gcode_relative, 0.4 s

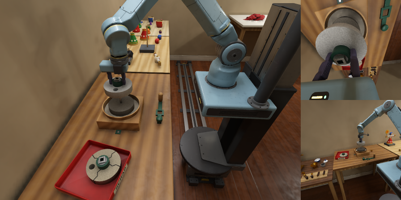R 548 226 203, 1 0 -100, -100 0 -1, 44. Base. Camera 382 767 557, 7 -77 -64, -100 -8 -2

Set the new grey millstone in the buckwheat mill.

G91 G1 X0.2 Y0.9 Z-11.4 A0.0 B0.0 C0.0 S34.0
